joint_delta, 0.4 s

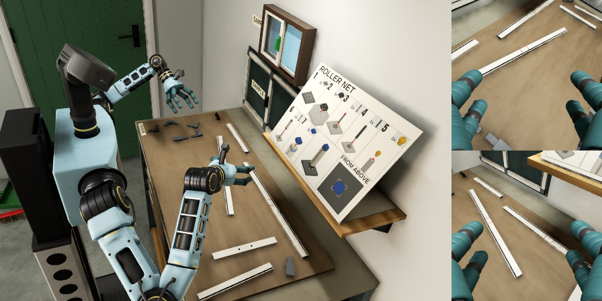R joints 23 60 -5 142 -109 63 -77, 453 -139 274, 67 59 -45, 68 -73 5, 90, tips 19 -53 131, 19 53 132, -19 53 132, -19 -53 132. L joints -4 65 32 102 -65 91 -128, 432 367 226, 35 -73 -59, -81 -55 21, 91, tips 19 53 131, 19 -54 131, -19 -54 131, -19 54 131. Torso joints 657. Base. Camera 116 -870 937, 31 74 -60, 94 -35 6

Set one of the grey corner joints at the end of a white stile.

R499500500500500500500465t500520500i500483500m500483500r500517500 L524644279485389339755466t500481500i500518500m500518500r500482500 B500500500
